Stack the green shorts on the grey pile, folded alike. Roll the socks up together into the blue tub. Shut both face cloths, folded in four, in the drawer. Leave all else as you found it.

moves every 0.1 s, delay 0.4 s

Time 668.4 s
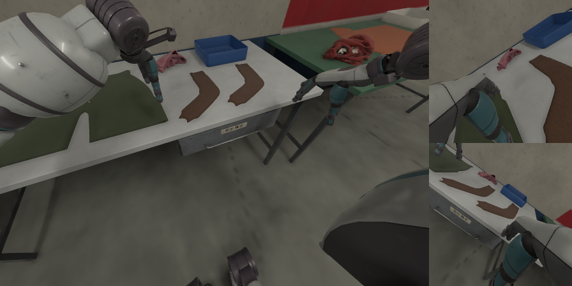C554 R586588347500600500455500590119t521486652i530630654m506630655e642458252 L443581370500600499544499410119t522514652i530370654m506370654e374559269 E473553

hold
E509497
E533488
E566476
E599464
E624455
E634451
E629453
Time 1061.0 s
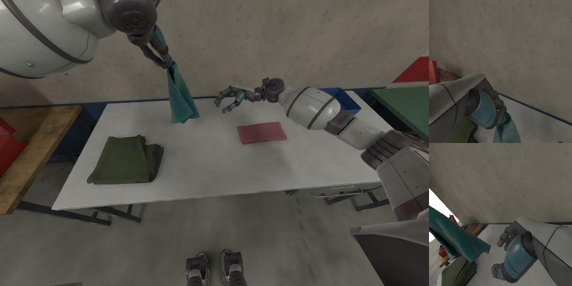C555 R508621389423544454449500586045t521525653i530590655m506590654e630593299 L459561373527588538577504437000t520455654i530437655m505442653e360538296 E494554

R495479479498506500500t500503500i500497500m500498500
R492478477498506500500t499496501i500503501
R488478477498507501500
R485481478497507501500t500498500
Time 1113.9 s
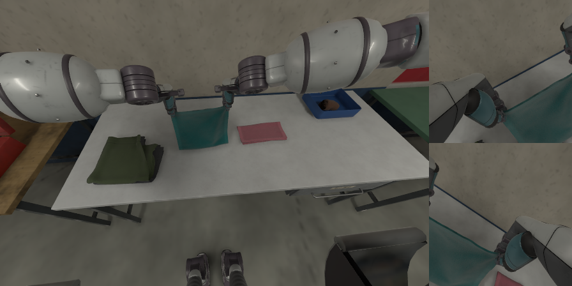C555 R513612378494600508485491599000t520547653i530562655m509562654e626522315 L453613369504600509515508401000t521453654i530438655m506442653e352538286 E494554

R496518524 L496518524
R497519523499499499500 L496518524499500500500
R497518523498499499500e485506510 L496517523498500500500
R497517522498500500500e485506510 L497517522
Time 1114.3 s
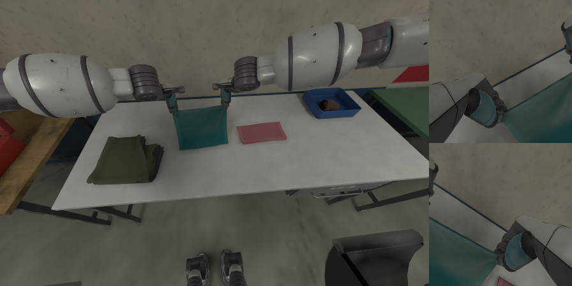C555 R512618386494600504485495599000t520547653i530562655m509562654e621525320 L452619377504600506515505401000t521453654i530438655m506442653e355541290 E494554

R496516521e486507509 L496517521499500500500
R497518519499500500500 L496518519
R497513520 L497513520500500499500
R498514517 L497514517e508504508
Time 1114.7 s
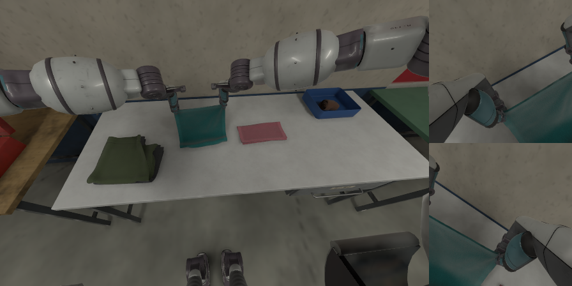C555 R510627398495600501485498599000t520547653i530562655m509562654e615529325 L450627389505600502515502401000t521453654i530438655m506442653e359544295 E494554

R498514514500500500500 L498513515
R498511514 L497510514
R498509513 L497510512
R498510511e490504505 L498510511
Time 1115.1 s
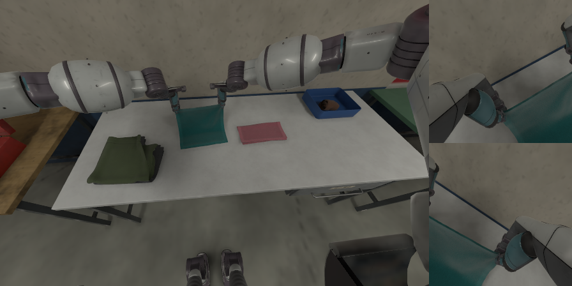C555 R509634406495600499485500599000t520547653i530562655m509562654e609532328 L449635398505600501515500401000t521453654i530438655m506442653e362548299 E494554

R499509510 L498509511
R499507510 L498507510
R499507508 L498508508
R499504505
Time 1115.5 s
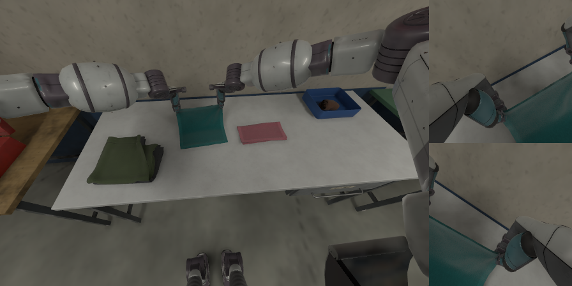C555 R508638411495600499485500599000t520547653i530562655m509562654e605536331 L448639403505600501515500401000t521453654i530438655m506442653e365549301 E494554

L500501502
hold
hold
hold
